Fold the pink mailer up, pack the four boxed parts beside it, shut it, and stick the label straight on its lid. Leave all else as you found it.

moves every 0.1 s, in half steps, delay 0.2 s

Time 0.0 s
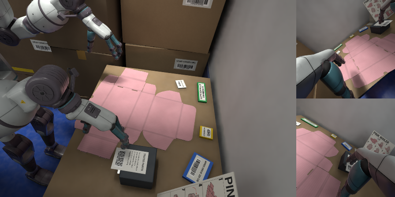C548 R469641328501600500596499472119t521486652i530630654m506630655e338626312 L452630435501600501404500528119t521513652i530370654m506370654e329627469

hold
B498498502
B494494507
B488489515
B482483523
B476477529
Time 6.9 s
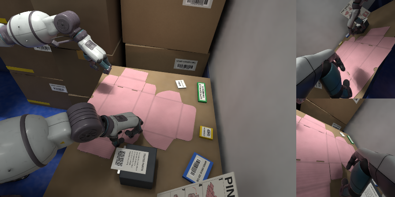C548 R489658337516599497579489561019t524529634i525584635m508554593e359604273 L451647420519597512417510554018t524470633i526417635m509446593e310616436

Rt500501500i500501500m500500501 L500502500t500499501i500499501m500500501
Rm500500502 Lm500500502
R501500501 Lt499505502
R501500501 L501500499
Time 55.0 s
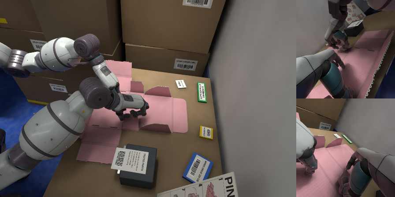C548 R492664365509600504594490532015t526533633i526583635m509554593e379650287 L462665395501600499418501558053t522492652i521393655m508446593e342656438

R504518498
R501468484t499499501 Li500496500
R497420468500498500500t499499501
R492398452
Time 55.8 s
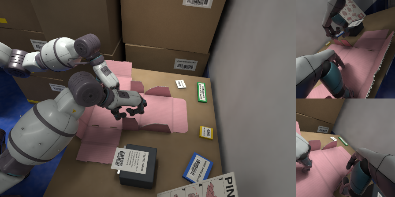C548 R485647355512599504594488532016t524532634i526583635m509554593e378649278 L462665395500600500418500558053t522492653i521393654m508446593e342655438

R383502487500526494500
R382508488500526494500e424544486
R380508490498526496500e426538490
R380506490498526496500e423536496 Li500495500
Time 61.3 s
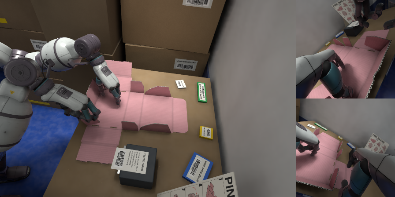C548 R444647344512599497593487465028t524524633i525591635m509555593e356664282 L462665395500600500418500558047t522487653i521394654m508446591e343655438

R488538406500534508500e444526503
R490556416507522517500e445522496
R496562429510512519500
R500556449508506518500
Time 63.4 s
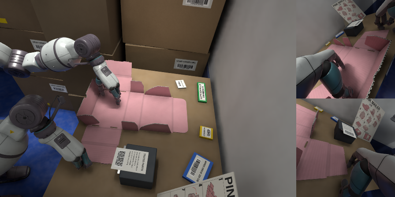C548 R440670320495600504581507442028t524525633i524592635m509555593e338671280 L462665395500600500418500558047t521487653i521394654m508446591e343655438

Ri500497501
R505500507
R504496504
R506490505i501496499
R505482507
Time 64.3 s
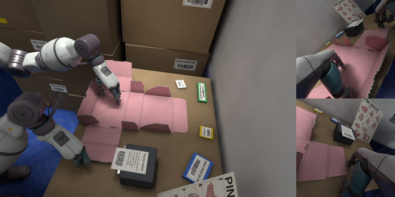C548 R440665321496600503581505442027t524525633i524592636m508555593e341670281 L462665395500600500418500558047t521488653i521394654m508446591e342655438

R506458551494498492500
R507464552495496493500i501496499
R502488510499496499500
R498514458503498503500i501496500
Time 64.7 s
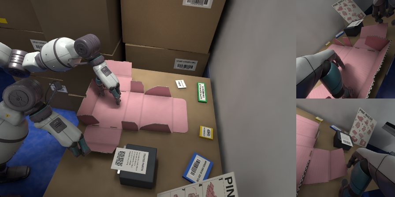C548 R441656328503600499581497442027t524525633i525591634m508555593e347668286 L462665395500600500418500558047t521488653i521394654m508446591e342655438

R494536438514494502500
R494550449525488499500
R495564469530486497500i499501500
R498566485528488496500i499503501
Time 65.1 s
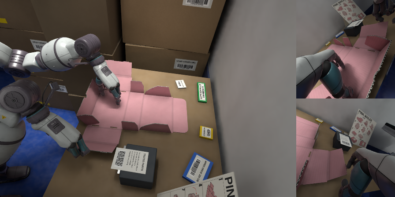C548 R440660321502600505583501445025t524525633i526587634m509555593e337671279 L462665395500600500418500558048t522488653i521394654m508446591e342655438

R500546494520494496500i499503501
hold
Ri500501500
hold
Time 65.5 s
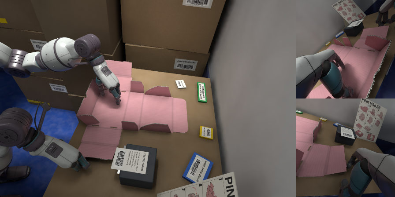C548 R440670318503598522587508451026t524525633i525590635m509555593e325673276 L462665395500600500418500558047t522488653i521394654m508446591e343655438

R502502504501500499500
R504504520508500497500e496498483
R506504535515500492500e497496476
R506500538e501498490
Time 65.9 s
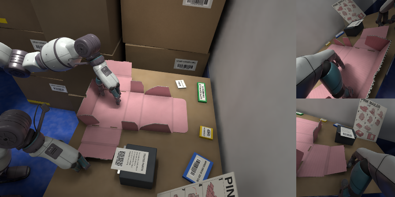C548 R440670319505597523587507451027t524525633i525590635m509555593e325673275 L462665395500600500418500558048t522488653i521394654m508446591e343655438

R505492537505498497500e510500507
R509464532500486497500
R512444529498472496500
R516430530497462495500
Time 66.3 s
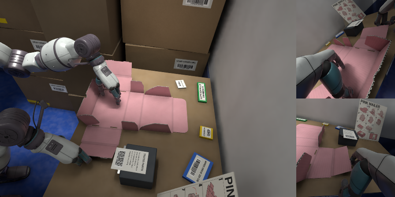C548 R440667326508595529588507453027t524525633i525590635m509555590e327672273 L462665395500600500418500558048t521488653i520394654m508446591e343655438

R517422534495456493500m500499502
R522424547490448493500m500500501
R525432560483440495500
R528446571477436493500m500500499
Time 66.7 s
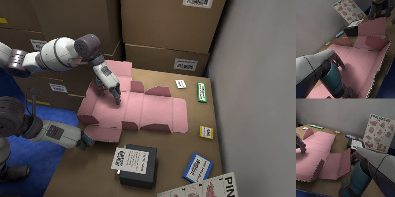C548 R443652333505596528598501479026t524525633i525590635m509554593e342667269 L462665395500600500418500558048t522488653i521394654m508446591e343655438

R530460578478438491500i500501500 Lm500500501
R528478579487444494500 Lt500504500i500498500
R525488565494454497500e556470507 L497520503t500505500i500497500m500500502
R522484509499472499500e533474484 L499506501t500506500
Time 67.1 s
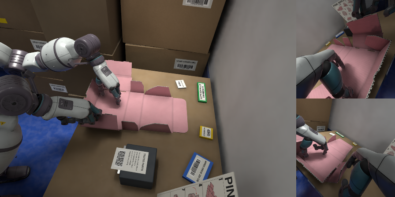C548 R448641347501599513597496524026t524525633i525590635m509554593e362658269 L462665395500600500418500558048t522488653i521394654m508446591e343655438

R523466453497488500500 L499486501t500506500i501497500
R535444461494494500500 L500454500i500497500e523488499
R544426502489492501500 L501424499e533480500
R542432525486492501500 L501416501e538474502
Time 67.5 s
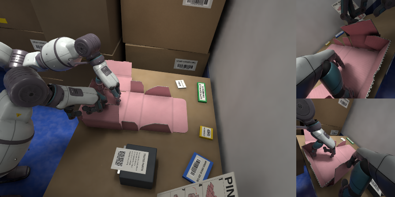C548 R453636347500600509591496540027t524525633i525591635m509554593e370652265 L461663395499600500418499558055t522494653i522391654m508446593e344654438

R532450524489494501500 L500420503e537472504
R518476510494496500500 L500434500
R504492501497498500500 L499450499i500501500
R500500497 L499474499
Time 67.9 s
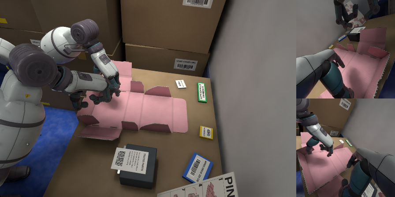C548 R461624350499600501589500545027t524525633i525591635m509554593e384643271 L462646395499600501418499558056t522494653i521389654m508446593e351649439

hold
hold
hold
hold
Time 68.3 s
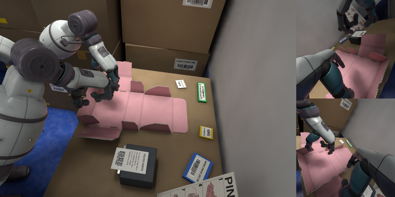C548 R461623350499600500589501546027t524525633i525591635m509554593e384642271 L461641395499600501418498558056t522494653i521390654m508446593e353648439

R499500499 L500500500
hold
R497500500
hold
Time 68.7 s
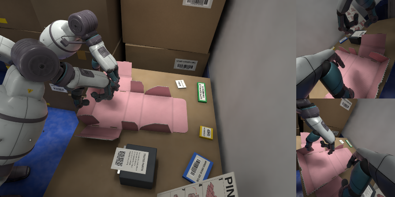C548 R461623350499600500589501546027t524525633i525591635m509554593e384642271 L461641395499600501418498558056t522494653i521390654m508446593e353648439

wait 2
Rt500500501i500501502
Rt500494509i498509511
Rt501480518i497523518
Rt501469517i497530514
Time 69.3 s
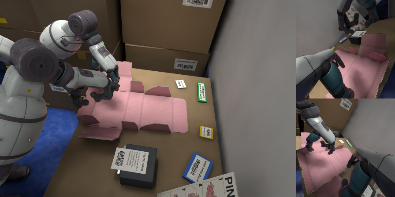C548 R460623350499600500589501546028t524525634i524592637m509554593e384642271 L461641395499600501418498558056t522494653i521390654m508446593e353648439

Rt500470508i500522505
Rt497483501
Rt496493499i500505499
Rt498497499i500504499
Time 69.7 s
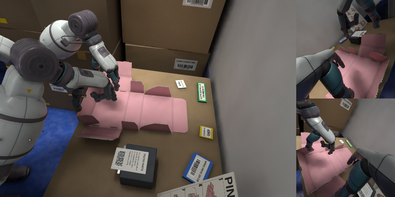C548 R460623350499600500589501546078t525491653i522625654m509554593e384642271 L461641395499600501418498558056t522494653i521390654m508446593e353648439

Rt499498499
hold
hold
hold
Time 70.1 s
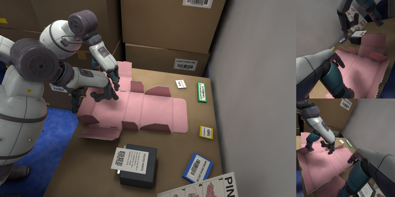C548 R460623350499600500589501546084t522487652i522627654m509554593e384642271 L461641395499600501418498558056t522494653i521390654m508446593e353648439

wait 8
R502502510500498500500t500508502i500498501 L509498502500506500500t500497500i500503500
R503506524500494500500t500511502i500494501 L517494508500512500500t500493500i500507500
R503510538500488500500t500513501i500491501 L529490513499518499500t500490500i500510500
R505512548500484500500t499512500i499491500 L536490516499522499500t500489500i500511500
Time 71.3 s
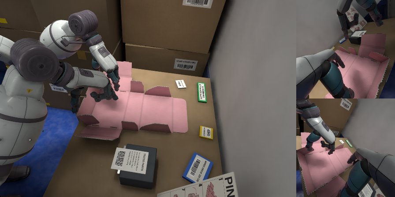C548 R460623351499600500589501547079t522491653i522625654m509554593e384642272 L463641395499600501420498560053t522493653i521392654m508446593e355647440

R504514552500484500500t499511500i499491500 L541488518499526499500t499489500i500510500
R504516549499486501500t500510500i500491500 L539488516499526499500t500490500i501510500
R504522547500486500500t500510500i500490500 L539488516499524501500t500491500i501510500
R504526544501486501500t500511500i500490500 L541490518499522501500t500491500i501511500
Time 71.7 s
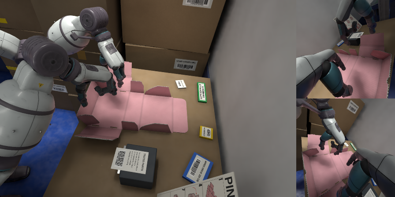C548 R461626361499600499583501556057t521506653i521612655m509554593e387642278 L470639399499600501432499573033t521479653i521405654m508446593e362639442

R502534540501486501500t500509500i500490500 L541492518499522501500t500491500i501509500
R502540534500488500500t500502500i500498500 L541494518499522501500t500492500i500503500
R501546525500492500500t501513499i502486499m500500497 L542494519499520501500t500498500i500503500
R501550520501494499500t500499500i500497500m500501500 L541496520500516503500t500497500
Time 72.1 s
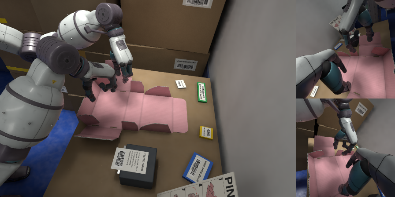C548 R462632370498600499577502564038t521518653i521599655m509554593e386643282 L479637402498600500445499583016t521468653i523418654m508446593e371630442

R501552514501494499500t500503499i500495499m500500501 L541498520500516506500t501494499i501507499m500500499
R501552511t500496500i499504500 L541500520500516506500t500500501i500499500m500500501
R501552511501496501500 L541504518500516503500t500497500i500502500m500499500e540442498
R501552511 L538514518500514503500t501488497i502511497m500500497e534442504
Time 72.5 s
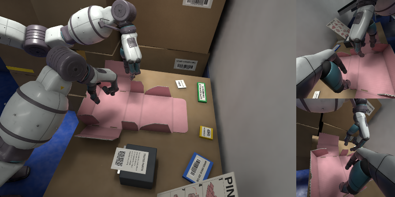C548 R462643374498600498574502567031t521522653i522593654m509554592e383646282 L487636407494600500457497590008t522463653i524422654m509446592e380619440

R502552510501496499500 L531524517500510503500t500501500i500499501m500501500e527454500
R499550510501496499500 L519532512500508503500t499505501m500500501
R499542507500496500500 L509532505m500500502
R500528506 L504524501
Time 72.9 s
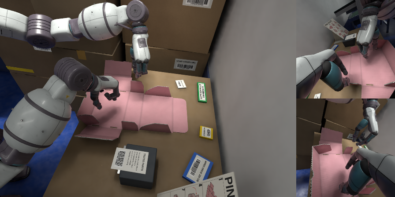C548 R463654377498600499572502570035t522520653i521596655m509554593e379649282 L494640410491600501465496594004t522460652i524424654m509446592e387609440

R500514503 L501514501
L500506500
hold
hold
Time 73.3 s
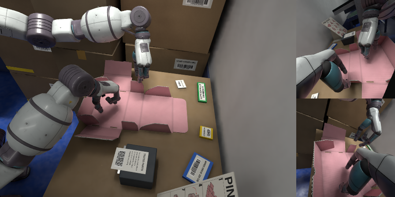C548 R463659378498600499571502570035t522520653i521596655m509554593e378650282 L495645411491600501467496594011t521464653i523420655m509446593e387609439

R500502500
hold
R500510500 L500504500t500495500i500505500
R500528500 L500514500t501494499i501505499m500500499
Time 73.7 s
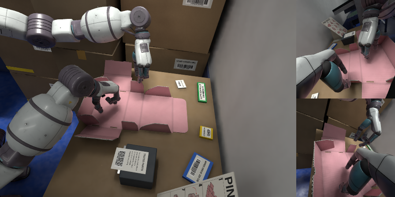C548 R463659377498600499571502570035t522520653i521596655m509554593e378650282 L495645411491600501467496594011t521464653i523420655m509446593e387609439

R500542500 L501528501t502483495i503516495m500500497
R501544501 L501538501t500498500i500501500m500499500
R501532501 L500540503t500494499i500506499m500500499
L501534501t501488496i502513495m500500496
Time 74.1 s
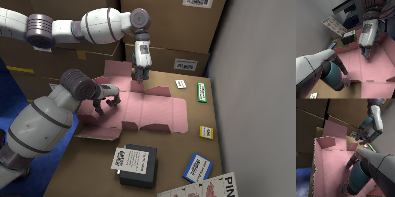C548 R463665378498600499571502570034t522520653i522595654m509554593e375652281 L495649411491600501467496594000t522453651i525431652m509446591e386610438

Ri500503501 L503526500t499504501i499496501m500500501
R499528499i500503501 Lt500508502i499491503m500500503
Lt500508502i498489503
Ri500504501 Lt500503501i499496501
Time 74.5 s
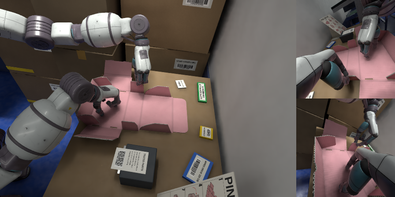C548 R463665378500600501571499570034t522520653i521594654m509554593e374652281 L495654411491600501467496594000t521455652i525430653m509446591e386612438

Lt500496500i500504500
Ri500505501 Lt500493500i501507500
Li501507500
Rt500499500i500505501 Lt500495500i501507500
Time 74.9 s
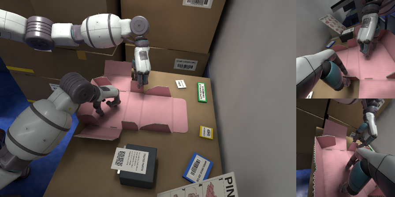C548 R463665378500600501571499570034t522520653i521594654m509554593e374653281 L495654411491600501467496594001t521457653i524426656m509445593e386612438

Rt499499501i500506501 Lt500495500i501506500
Lt500499500i500504499
Lt502487495i503515494m500500498
Rt499498500i500506501 Lt504474488i505527487m500501496
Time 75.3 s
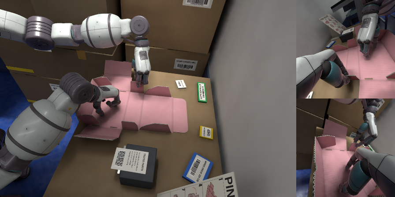C548 R463665378500600501571499570033t522521653i521595654m509554593e374653281 L495654411491600501467496594000t521453654i525432656m509445593e386612438

Rt499497500i500507501 Lt505465483i507534482
Lm500500496
Ri500508501 Lm500500496
Rt499497500 L504502504m500500496
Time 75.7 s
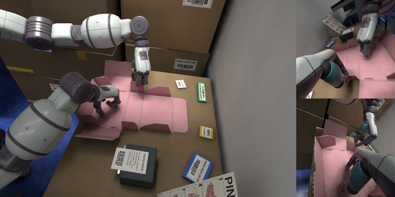C548 R463665378500600501571499570033t522521654i521595654m509554593e375653281 L495654411491600501467496594000t520451652i525435655m509446589e386612438

Lm500500496
Rt499496500i500509501
Lt507467484m500500496
L501500501500500497500
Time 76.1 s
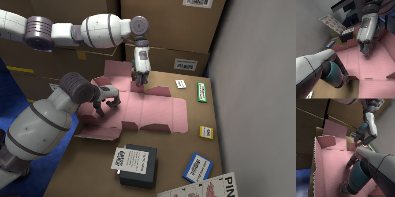C548 R463665378500600501571499570034t521521653i522595654m509554593e374653281 L495654411491600501467496594000t520451652i525435655m509446584e386612438

Ri499509501 L493496502500500492500m500499497
L483490504499500486500
Ri499510501 L471486506499500480500
L461488505499500475500
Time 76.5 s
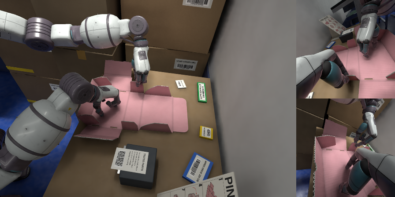C548 R463665378500600501571499570035t521519653i522595655m509554593e374653281 L494654411496600500467498594000t520451652i525435655m509445580e381617441

Ri499511501 L452490505497500470500
L448496504495500469500
Rt499499500 L446502506495500469500
Ri499512500 L448510504497500470500
